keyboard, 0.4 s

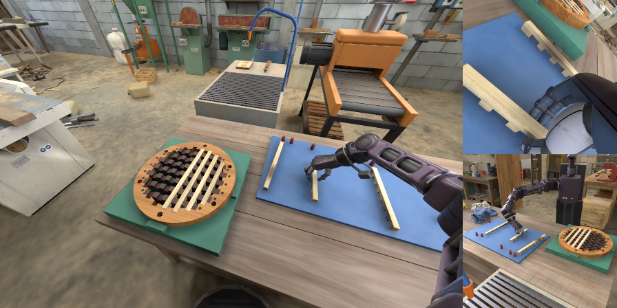R 319 503 381, 0 100 0, -95 0 31, 20, tips 12 23 104, 20 56 105, 6 56 106, -9 34 55, -18 33 49. Base. Camera 535, 0 70 71, 100 0 0

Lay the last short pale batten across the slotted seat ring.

> f1 x20 thumb 0 -2 0 index 0 -4 0
